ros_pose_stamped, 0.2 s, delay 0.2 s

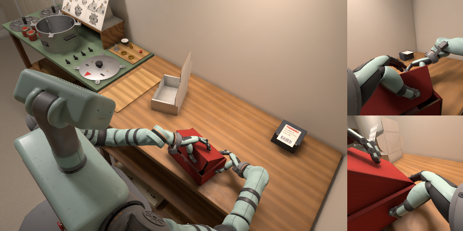R 517 -129 55, -44 63 -64, 81 58 1, 81, tips 13 -6 103, 17 89 104, 4 90 105. L 451 -84 133, 17 -66 -74, -96 6 -28, 65, tips 14 0 104, 18 -78 105, 3 -78 105. Base. Camera -45 -400 1005, 47 47 -75, 73 -68 4
right_pose: {position: {x: 0.5170, y: -0.1295, z: 0.0549}, orientation: {x: -0.412, y: -0.807, z: -0.199, w: 0.373}}
right_gripper: {position: 0.0806}
right_thumb: {thumb_x: 0.0133, thumb_y: -0.0059, thumb_z: 0.1029}
right_index: {index_x: 0.0173, index_y: 0.0886, index_z: 0.1044}
right_middle: {middle_x: 0.0037, middle_y: 0.0895, middle_z: 0.1049}
left_pose: {position: {x: 0.4505, y: -0.0837, z: 0.1332}, orientation: {x: 0.600, y: -0.712, z: 0.327, w: 0.159}}
left_gripper: {position: 0.0650}
left_thumb: {thumb_x: 0.0142, thumb_y: 0.0000, thumb_z: 0.1040}
left_index: {index_x: 0.0176, index_y: -0.0776, index_z: 0.1054}
left_middle: {middle_x: 0.0035, middle_y: -0.0777, middle_z: 0.1051}
base: {forward: 0.0000, left: 0.0000, turn_left: 0.000}

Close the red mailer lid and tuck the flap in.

right_pose: {position: {x: 0.5170, y: -0.1291, z: 0.0548}, orientation: {x: -0.412, y: -0.807, z: -0.199, w: 0.373}}
right_gripper: {position: 0.0805}
right_thumb: {thumb_x: 0.0128, thumb_y: -0.0090, thumb_z: 0.1036}
right_index: {index_x: 0.0177, index_y: 0.0860, index_z: 0.1051}
right_middle: {middle_x: 0.0037, middle_y: 0.0881, middle_z: 0.1055}
left_pose: {position: {x: 0.4571, y: -0.0842, z: 0.1265}, orientation: {x: 0.620, y: -0.703, z: 0.294, w: 0.190}}
left_gripper: {position: 0.0516}
left_thumb: {thumb_x: 0.0099, thumb_y: -0.0036, thumb_z: 0.1046}
left_index: {index_x: 0.0177, index_y: -0.0781, index_z: 0.1055}
left_middle: {middle_x: 0.0034, middle_y: -0.0773, middle_z: 0.1050}
base: {forward: 0.0000, left: -0.0001, turn_left: 0.000}
